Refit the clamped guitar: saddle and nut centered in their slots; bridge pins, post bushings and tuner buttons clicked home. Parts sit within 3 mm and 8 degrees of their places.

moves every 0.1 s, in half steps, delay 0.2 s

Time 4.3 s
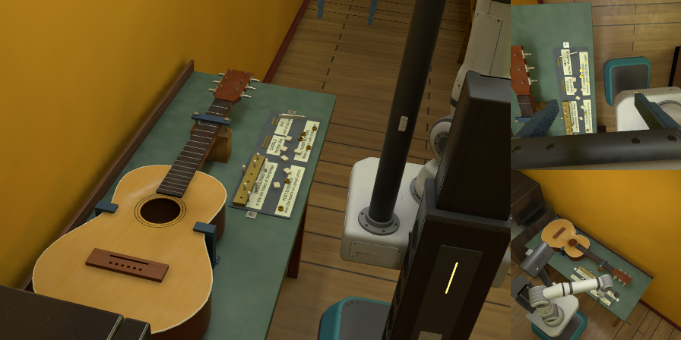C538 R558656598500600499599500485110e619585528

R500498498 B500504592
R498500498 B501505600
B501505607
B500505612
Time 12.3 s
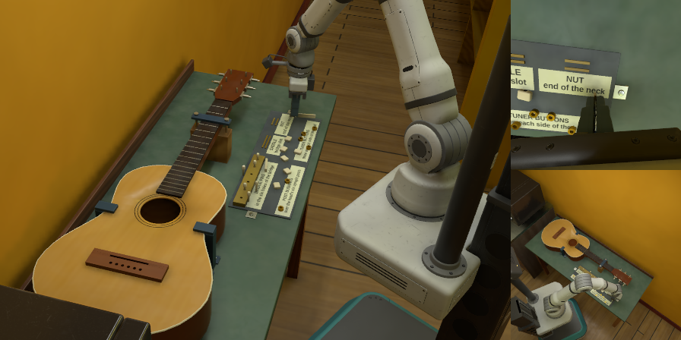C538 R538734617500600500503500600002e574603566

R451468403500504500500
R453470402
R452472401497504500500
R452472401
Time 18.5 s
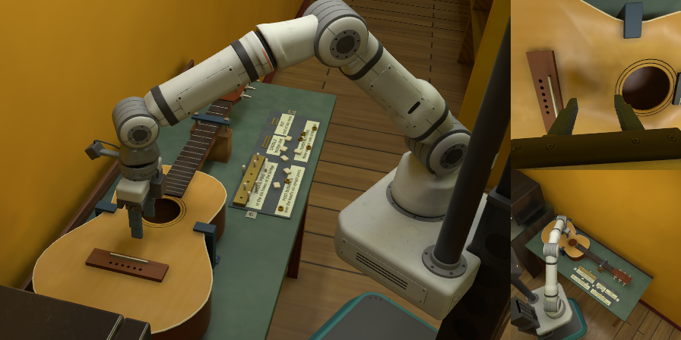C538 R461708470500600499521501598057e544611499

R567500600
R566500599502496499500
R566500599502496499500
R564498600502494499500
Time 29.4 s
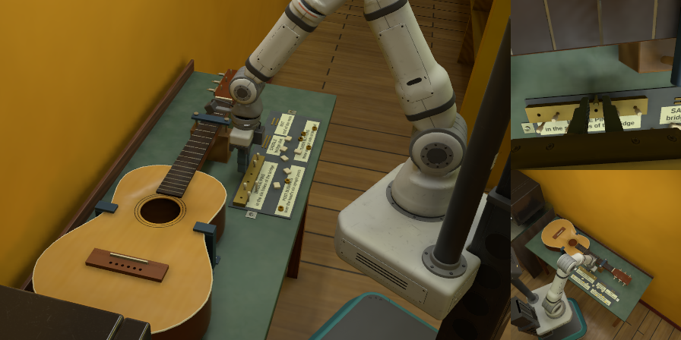C538 R504735550500600500524500597015e558600535

hold
R500496500
R500482500
R499462498
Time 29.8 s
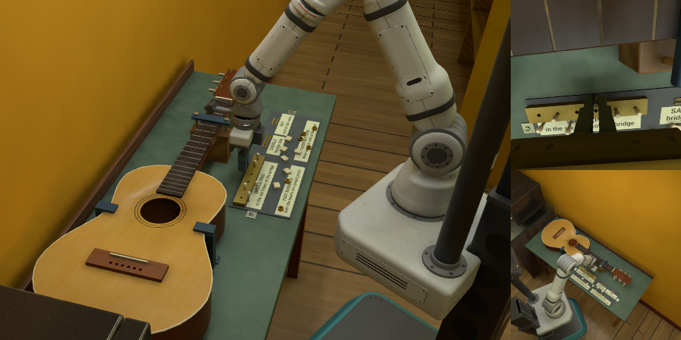C538 R504734550501600500524500597007e558600535

R493436485
R485416471
R473410453
R464414439
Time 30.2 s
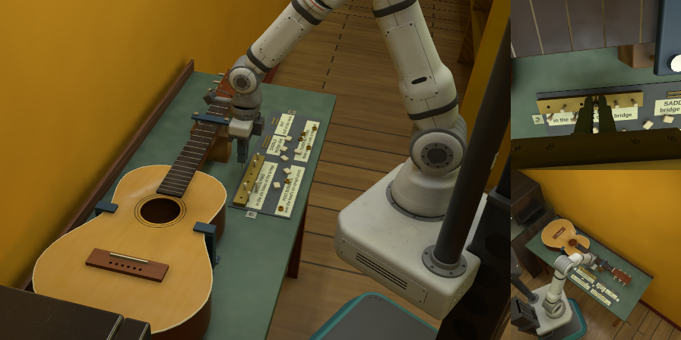C538 R503723547500600500524500597007e565596531

R458422428
R457428424
R452446418
R448466409
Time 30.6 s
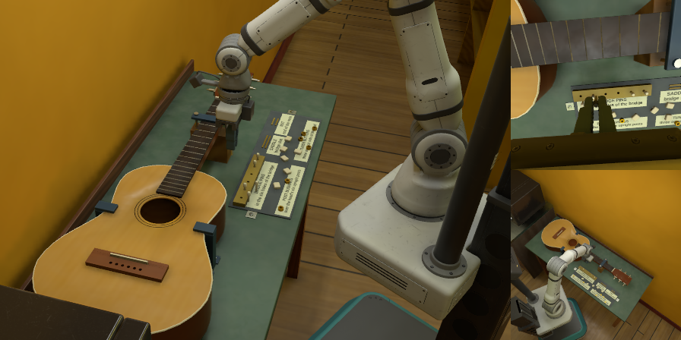C538 R495706533500600500524500597007e570593525

R444484404
R444494401
R444500401
R442502401
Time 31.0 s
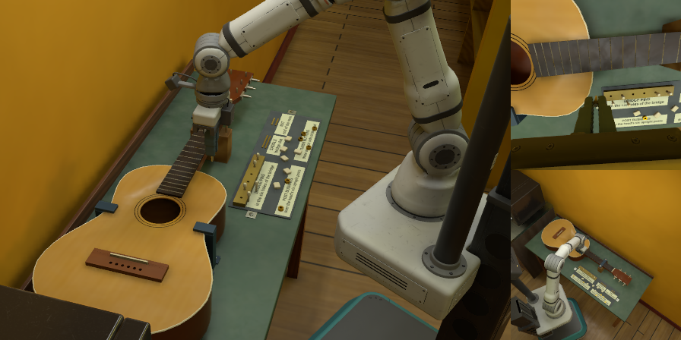C538 R484702514501600500524499597007e564595518

R443500402
R444500401
R444500401
R444500401
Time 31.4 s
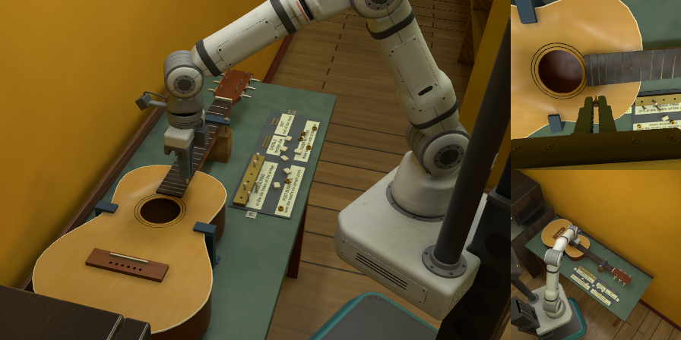C538 R472702494501600500524499597007e554601510

R443500402
R443500402
R443500402
R444500401
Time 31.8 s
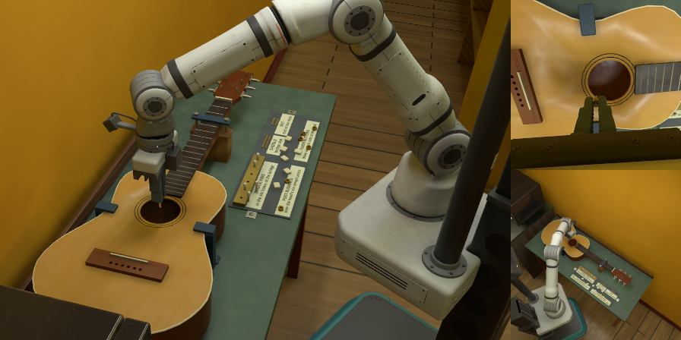C538 R461702473501600500524500597007e544611500

R446500403
R448500409
R458500428
R471500451
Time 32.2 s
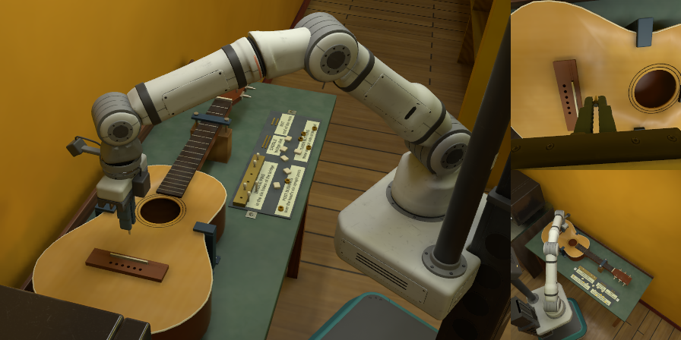C538 R450702454501600500524499597007e534625489

R486500476
hold
hold
hold
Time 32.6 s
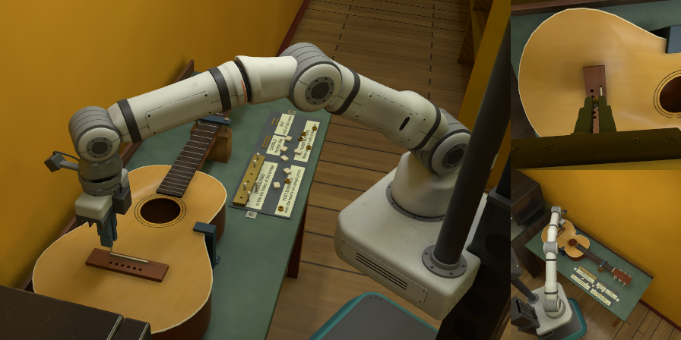C538 R446702447501600500524500597007e530633485

hold
R499510496
R498520491
R497528490
R497526492
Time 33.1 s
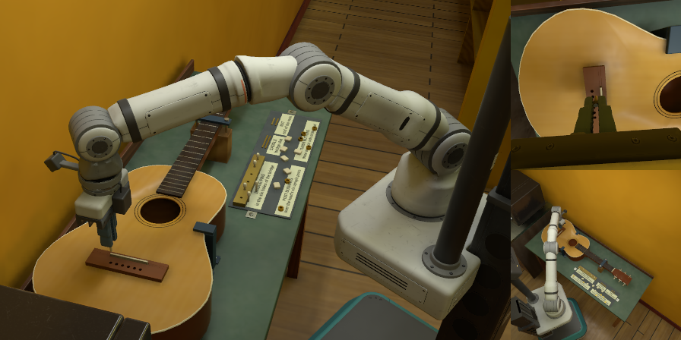C538 R446703447501600500524500597007e530634485

R499522496
R502518499
R501516502
R500516500
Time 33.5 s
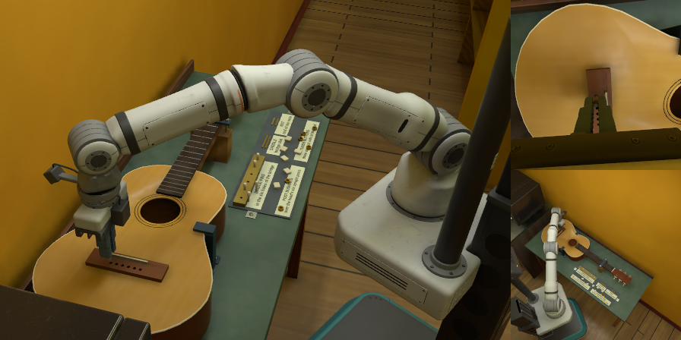C538 R445709445501600500524500597007e529635484

R500512500
hold
hold
hold
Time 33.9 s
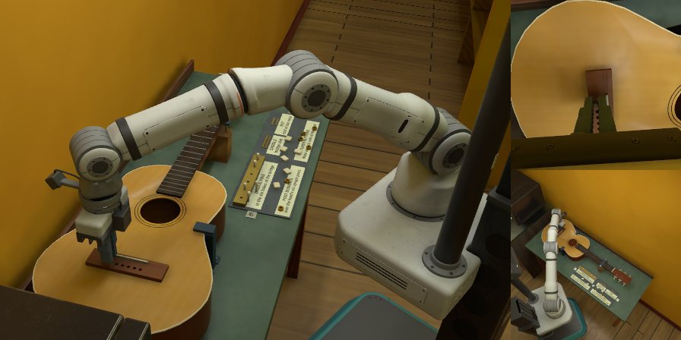C538 R446711445501600500524500597007e529636484

R500502500500500500510
R500502500500500500506
hold
hold
R500496500
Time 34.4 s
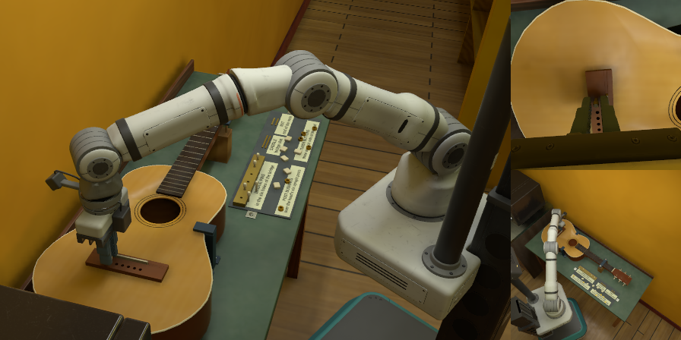C538 R445711445501600500524500597013e529636484

R503490500
R503484500
R503482500
R502486499
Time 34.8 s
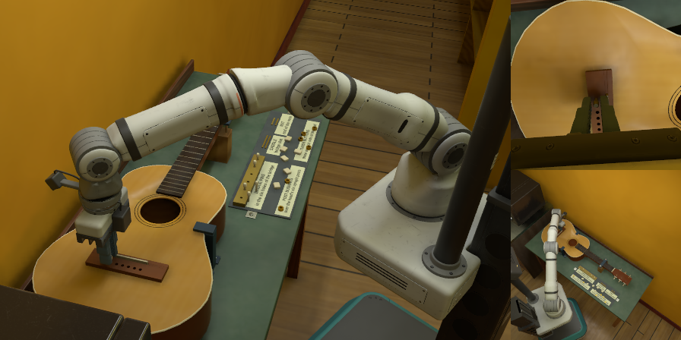C538 R446710445501600500524500597013e529635484

hold
hold
R500500500500500500487
hold
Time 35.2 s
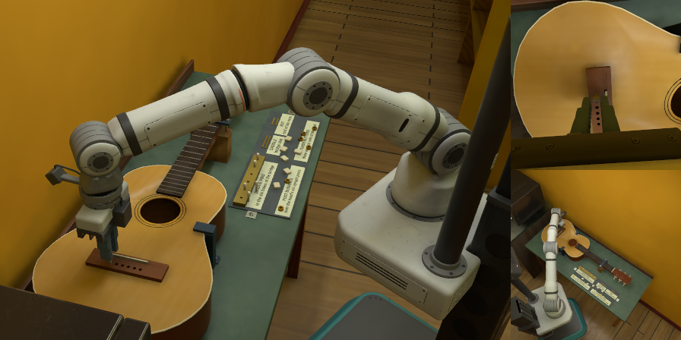C538 R446708445501600500524500597013e529634484

hold
hold
hold
hold
hold
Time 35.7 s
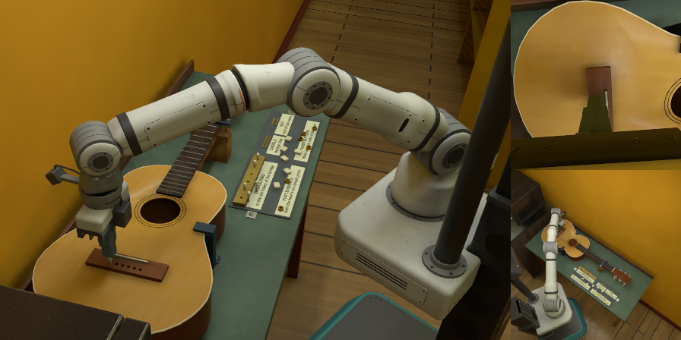C538 R446708445501600500524500597000e529634484

R500508500
R500518500
R501526502
R501530502
R500534500
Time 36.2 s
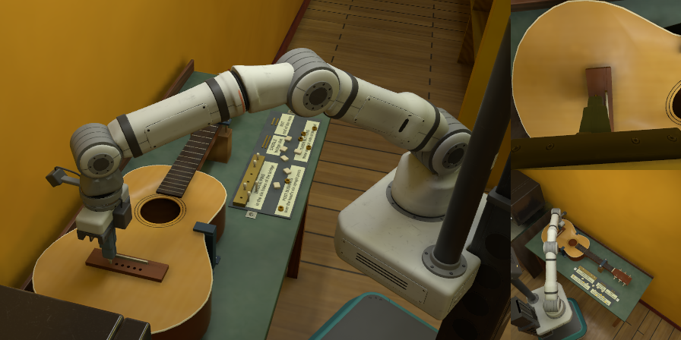C538 R446710445500600500524500597000e529635484

R500536500
hold
R500532500
hold
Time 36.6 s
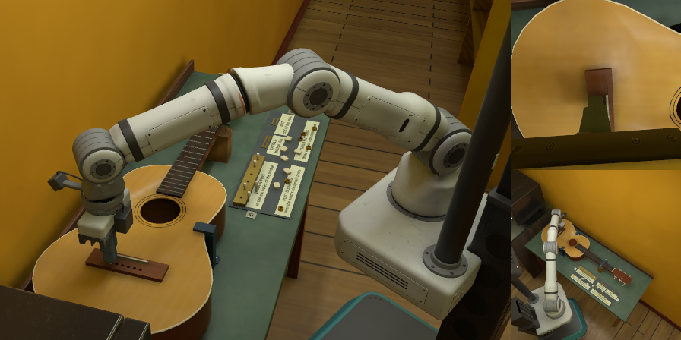C538 R446712445499600499524501597000e529635484

hold
R500514500
R504496505500500497518
R521484532
R541474567
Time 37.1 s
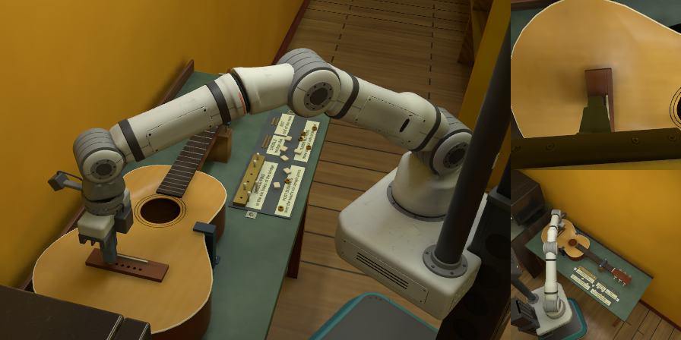C538 R446712445500600500524500597000e529635484

R555476592
R558490599
R560500601
R561500602
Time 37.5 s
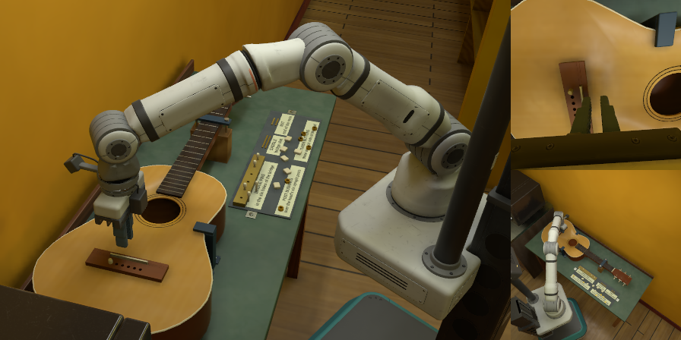C538 R454708459500600499524501597018e538618494

R560500601
R560500601
R561498602
R561498602
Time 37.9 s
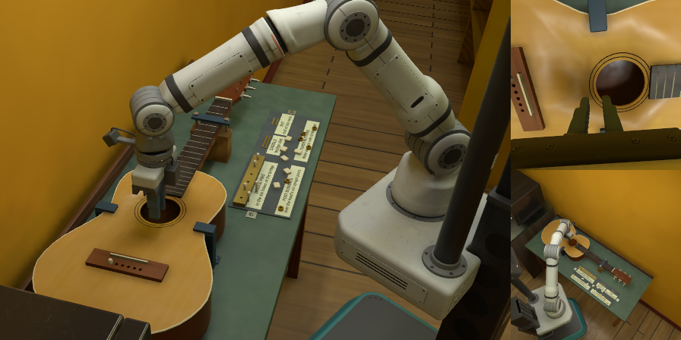C538 R466708480500600499524501597018e548606505

R560500601
R560500601
R560500601
R561500602
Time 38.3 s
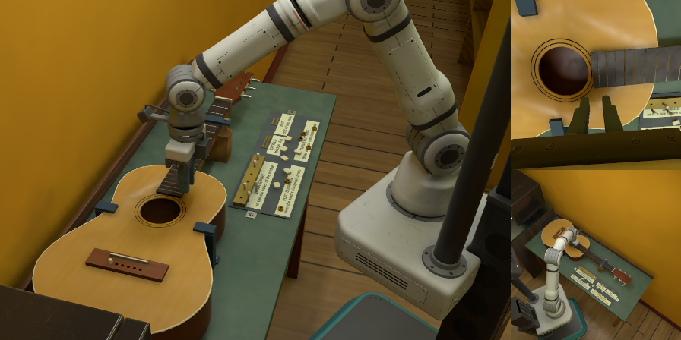C538 R479708501500600499524501597018e559599514

R560508601
R558516599
R556530596
R555540594
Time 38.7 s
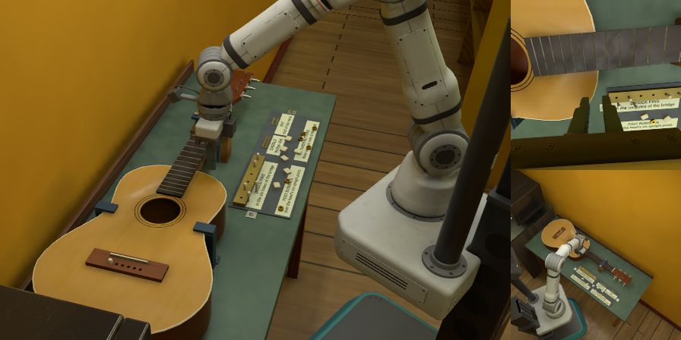C538 R491709521500600499524501597018e567594522

R556548593
R555550592
R554552590
R549552584
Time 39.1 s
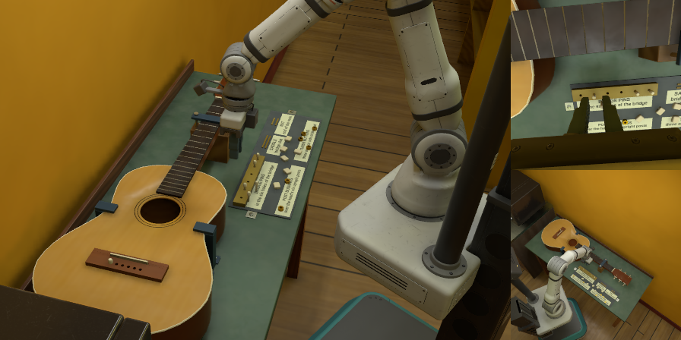C538 R502717541500600499524501597018e569594529

R535556557
R517560528
R505550509
R501536502
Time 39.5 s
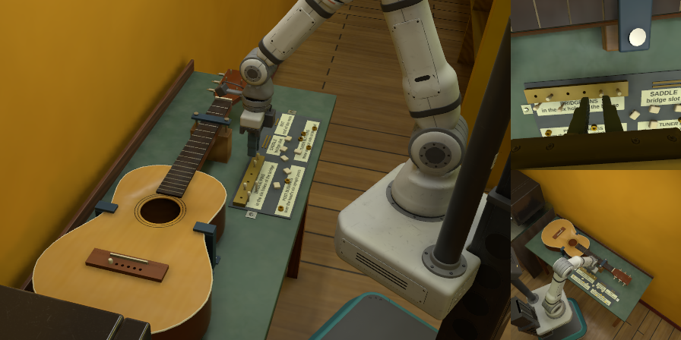C538 R511728555500600499524501597018e565597536

R502516499
hold
R500500500
hold
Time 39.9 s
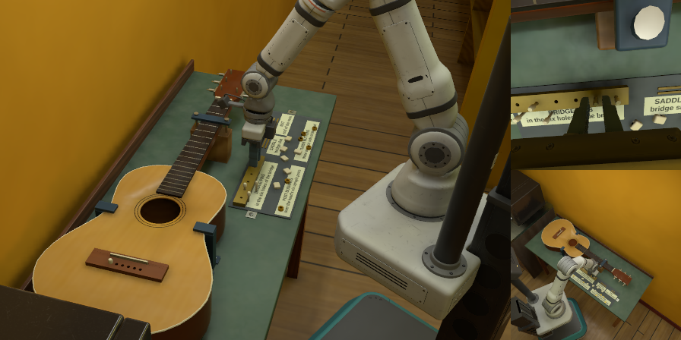C538 R511735556500600499524501597018e561599538

R500500500500500500482
hold
hold
hold
R500496500
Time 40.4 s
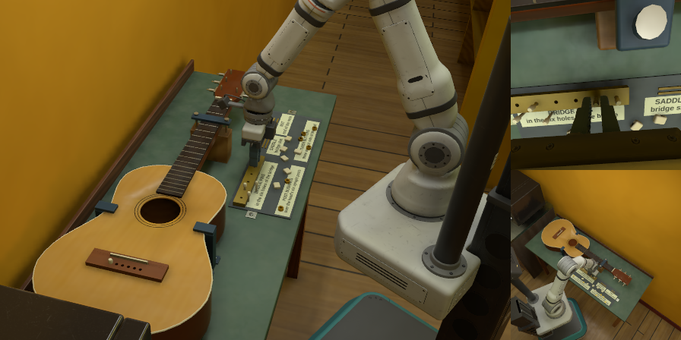C538 R511735556500600499524501597008e561599538

R500482500
R498462497
R487438480
R475424459
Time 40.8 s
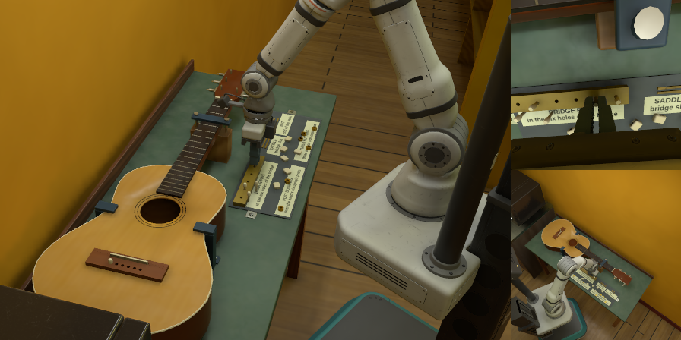C538 R511732556500600499524501597007e564597537

R463424435
R455432421
R450440415
R450442412
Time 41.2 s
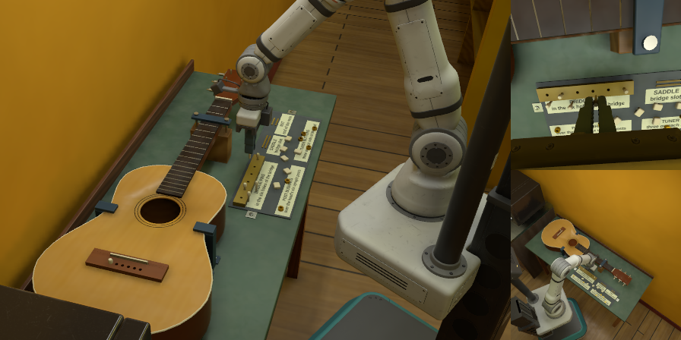C538 R506718546500600500524500597007e571593529

R449444410
R448450409
R445464406
R444476401
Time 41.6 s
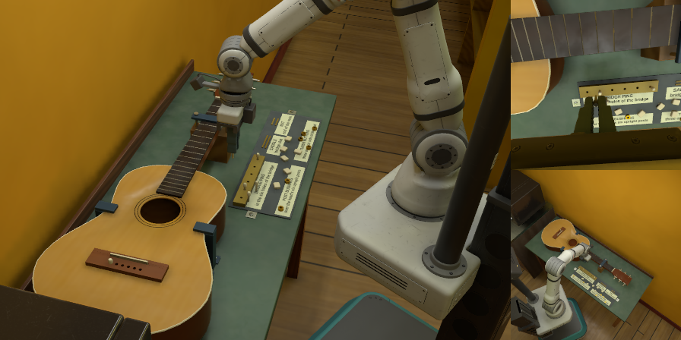C538 R495706528500600500524500597007e570593522

R442488398
R442496398
R442502398
R440502399
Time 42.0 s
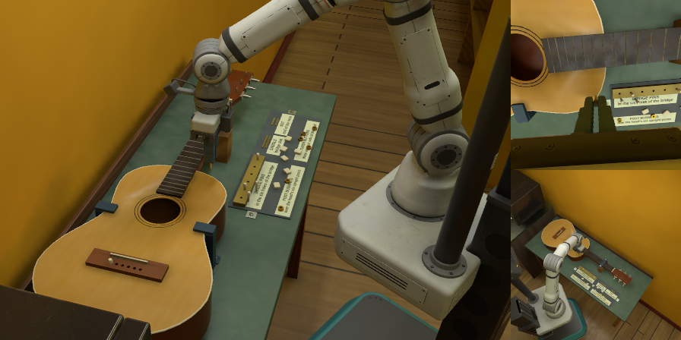C538 R484702508501600500524500597007e563596515

R440500399
R443500400
R443500400
R442500398
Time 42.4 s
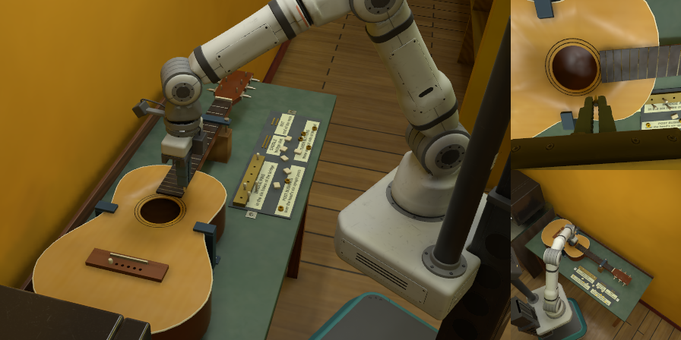C538 R472702487501600500524500597007e552603506

R442500398
R442500398
R443500400
R445502406
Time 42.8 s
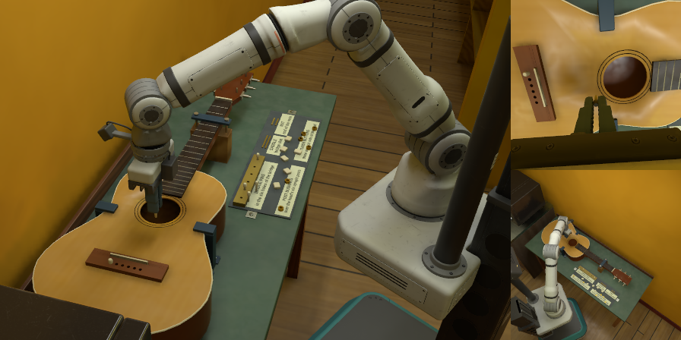C538 R460702466501600500524500597007e542615495

R457502424
R472500448
R486498476
hold
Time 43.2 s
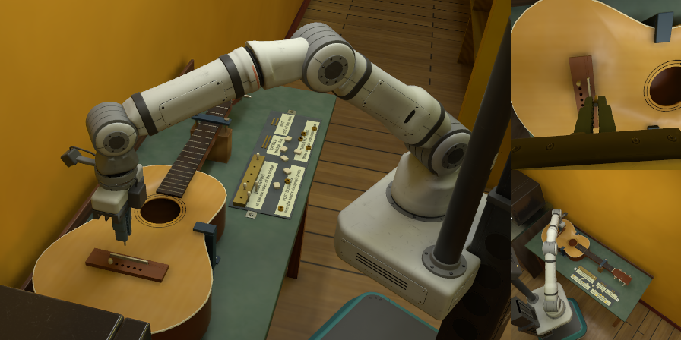C538 R450703448501600500524500597007e533628486

hold
hold
hold
R499510496
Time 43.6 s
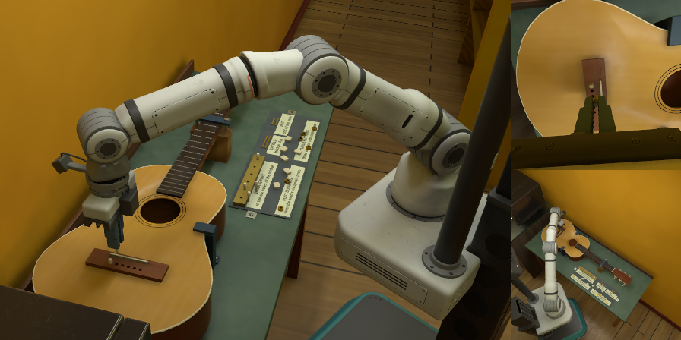C538 R449702446501600499524500597007e533629486

R497520490
R497528490
R498526494
R500522497
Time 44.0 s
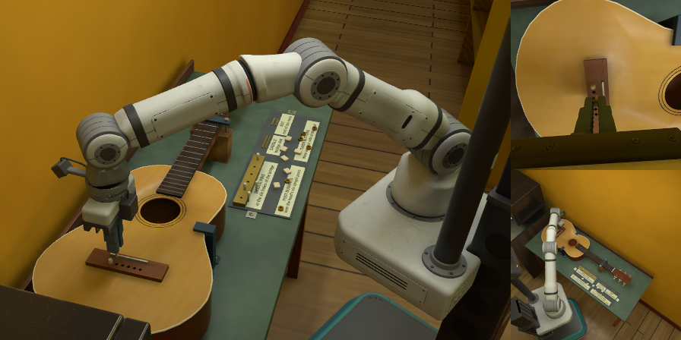C538 R449706445501600499524500597007e532631485

R499518498
R500516500
R500516500
hold
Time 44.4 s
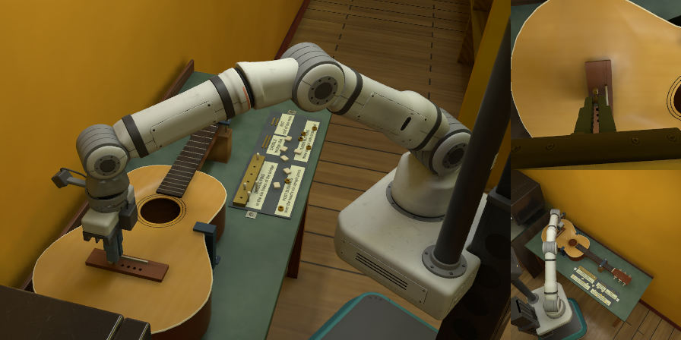C538 R448710445500600499524500597007e531632484

R500510500
hold
hold
R500502500502500499510
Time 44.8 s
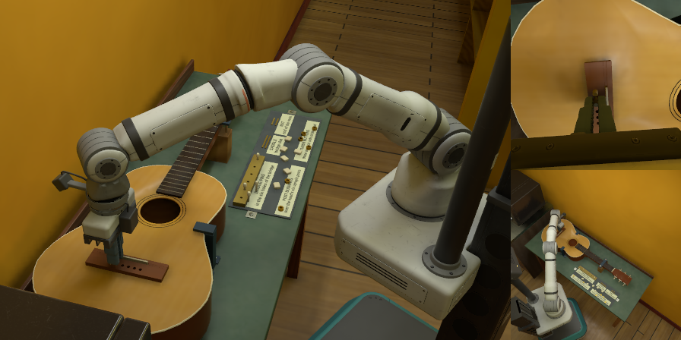C538 R449711445501600499524500597007e531632484

R500502500502498499506
hold
hold
hold
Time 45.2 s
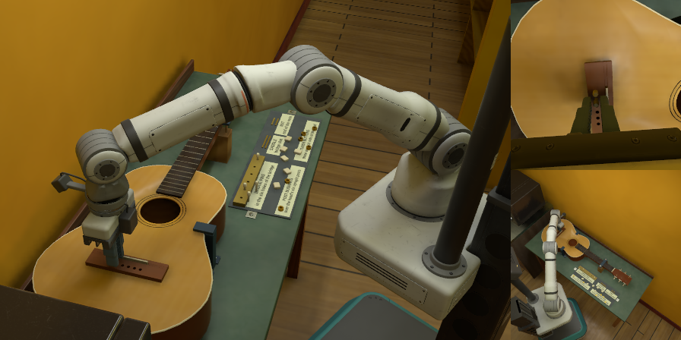C538 R449711445501600500523500597013e531633484

R500494500
R500486500
R503482500
R503484500
R502490499
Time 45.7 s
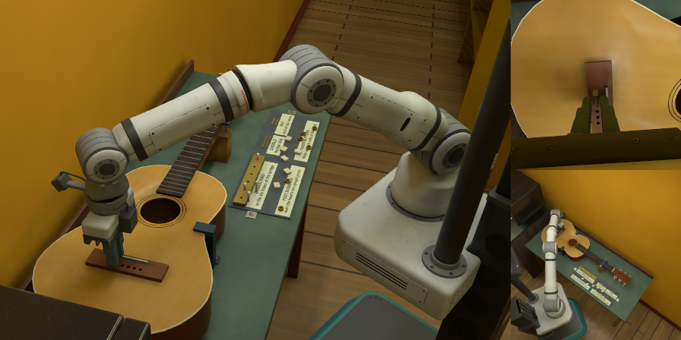C538 R449710445501600500523500597013e531632484

hold
hold
R500500500498502501487
hold
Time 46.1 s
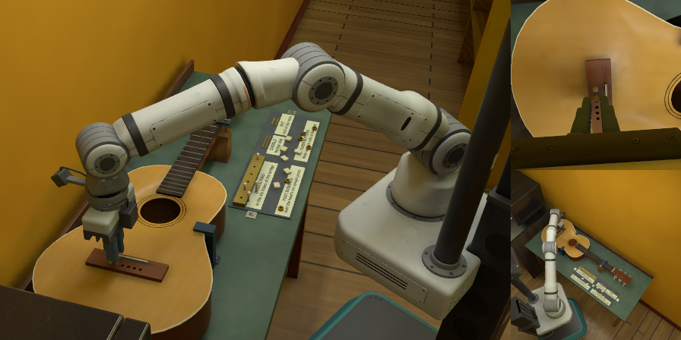C538 R449708444501600500523500597013e531632484

R501498502500500500500
hold
R500500500
hold
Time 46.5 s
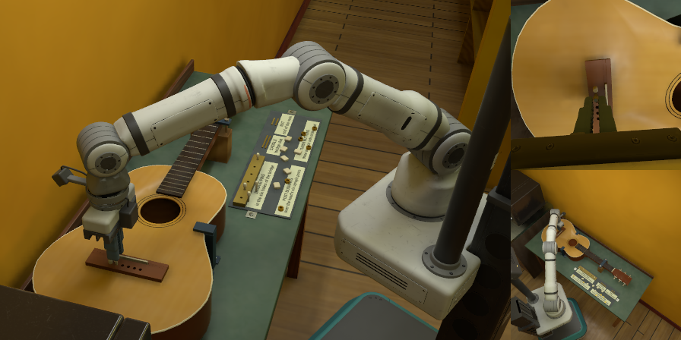C538 R449708445501600500523500597000e531631484

R500502500
R500508500
R500518500
R500526500
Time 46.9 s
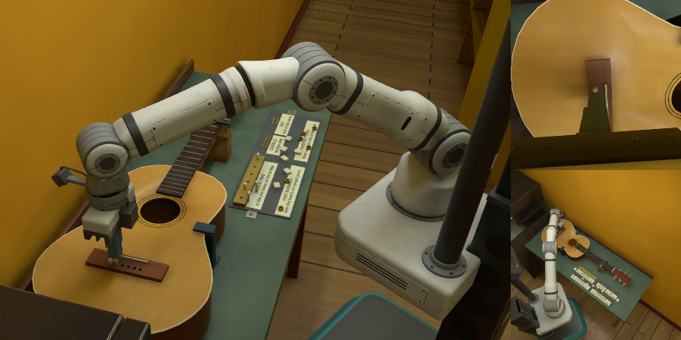C538 R449708445501600500523500597000e531632484

R501530502
R501536502
R500538500
R500532500
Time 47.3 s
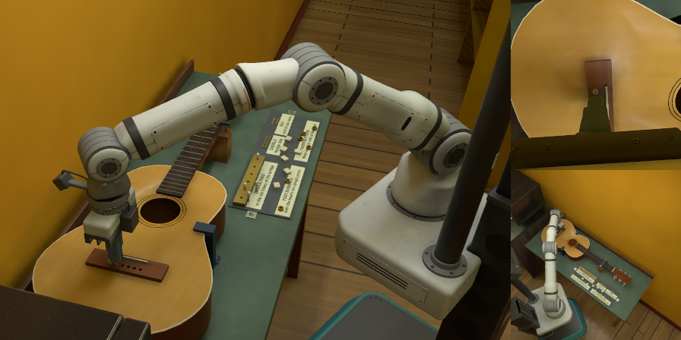C538 R449712445500600499523500597000e531632484

hold
hold
R500516500
R504498505500500497518
R521486529
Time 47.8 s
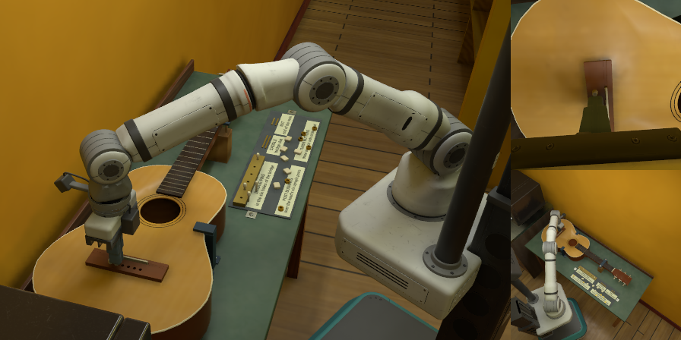C538 R449712445499600499523501597000e531632484

R543474560
R559476584
R565490591
R566500593502500499500
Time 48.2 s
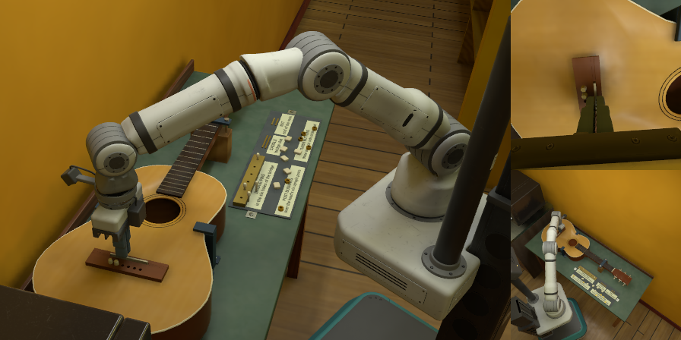C538 R454708452500600499523501597011e538621490

R568498594
R568498594
R568498594
R566498593
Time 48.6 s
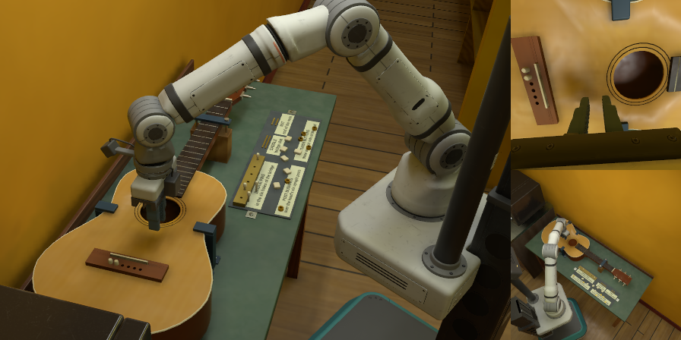C538 R468708472500600500524500597018e549607501

R566500593
R565500594
R566500596
R568500594
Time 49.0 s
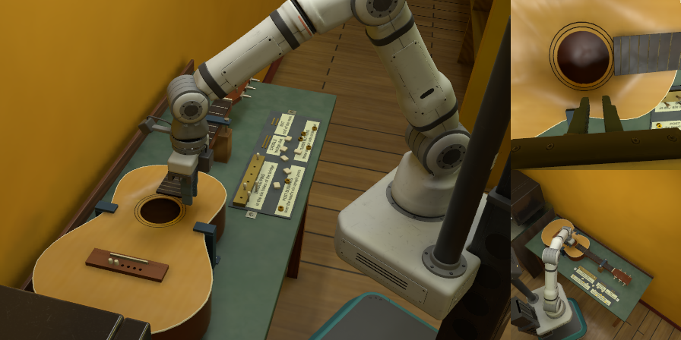C538 R481708491500600499523500597018e560598510

R566502593
R565512591
R564526590
R560546585
